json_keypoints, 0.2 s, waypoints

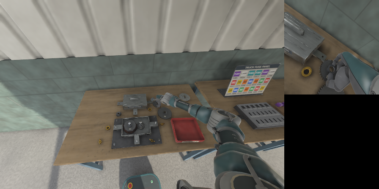R 643 -228 866, 2 8 -100, 100 -6 1, 13, tips 17 28 107, 17 68 108, 7 45 63, -10 43 56, -22 42 51. Base. Head -8 47. Camera 134 -16 1569, 67 -9 -73, -14 -99 0
{"arm": {"points": [641.0, -238.0, 985.7, 626.2, -227.0, 866.0, 659.5, -228.9, 866.3], "thumb": [16.7, 27.8, 107.2], "index": [17.0, 67.8, 108.2], "middle": [6.7, 44.5, 62.9], "ring": [-10.1, 43.3, 55.7], "little": [-21.8, 41.5, 51.1]}, "base": [0.0, 0.0, 0.000], "head": [-0.141, 0.819]}

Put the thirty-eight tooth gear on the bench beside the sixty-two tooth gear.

{"arm": {"points": [673.0, -269.3, 953.8, 665.5, -258.8, 834.1, 685.5, -260.0, 834.4], "thumb": [19.8, 51.2, 94.5], "index": [21.4, 45.0, 95.0], "middle": [6.7, 44.6, 62.8], "ring": [-10.4, 42.8, 55.8], "little": [-21.2, 41.1, 51.5]}, "base": [0.1, -0.1, 0.000], "head": [-0.130, 0.817]}
